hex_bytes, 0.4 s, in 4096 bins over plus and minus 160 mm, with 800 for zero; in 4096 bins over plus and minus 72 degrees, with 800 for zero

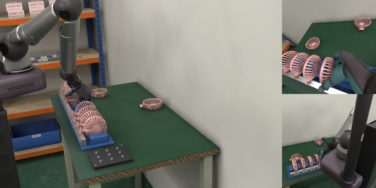R -337 564 1640, -48 69 55, 88 36 32, 71, tips 15 -13 123, 15 104 124, 6 44 74, -10 41 65, -21 39 59. Base. Camera 1408, -2 32 95, 100 5 0

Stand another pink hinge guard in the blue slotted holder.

8967B774C8057FE7FC41C8008008008008008008008008008017F18087FC7FF80D800800800
